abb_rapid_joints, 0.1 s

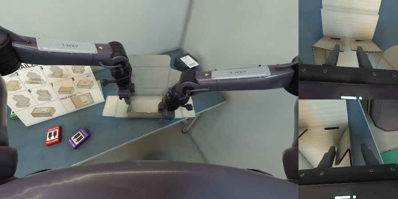R joints 92 36 -116 112 -50 -7 73, 415 -67 832, 8 26 -96, -100 4 -7, 60. L joints 103 25 -120 95 -64 10 68, 490 112 878, 1 -1 -100, 100 -1 1, 40. Torso joints 720. Base. Head 0 56. Camera 121 -2 1420, 56 0 -83, 0 -100 0
T_ROB_R: MoveAbsJ [92.3,36.3,-116.4,111.6,-50.3,-6.9,73.1], vmax, fine, tool0;
T_ROB_R: g_MoveTo 60.0;
T_ROB_L: MoveAbsJ [103.3,25.4,-120.0,94.8,-64.0,9.8,68.1], vmax, fine, tool0;
T_ROB_L: g_MoveTo 40.0;
Set_torso [720.5];
Set_base [0.0,0.0,0.0];
Set_head [-0.1,56.1];

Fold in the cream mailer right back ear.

T_ROB_R: MoveAbsJ [92.6,37.5,-116.5,111.3,-50.4,-6.1,71.8], vmax, fine, tool0;
T_ROB_L: MoveAbsJ [101.7,24.4,-121.1,92.8,-63.5,9.6,67.6], vmax, fine, tool0;
T_ROB_L: g_MoveTo 44.0;
Set_torso [719.3];
Set_base [-0.1,0.0,0.0];
